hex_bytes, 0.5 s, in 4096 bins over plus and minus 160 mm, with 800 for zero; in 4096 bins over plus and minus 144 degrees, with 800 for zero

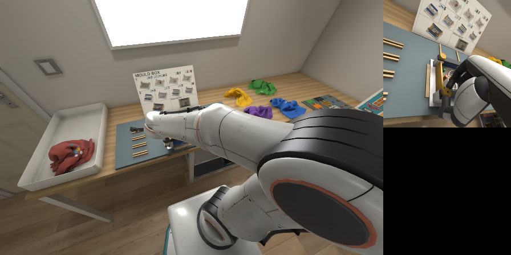R -118 586 452, 0 100 0, 13 0 99, 8, tips 24 46 154, 25 86 157, 9 64 89, -14 61 80, -31 60 72. Base. Camera 669, 0 73 68, 100 0 0

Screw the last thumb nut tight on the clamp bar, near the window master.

8097D380480C803B1CFFF800800800800800800800800800800800800800800800800800800
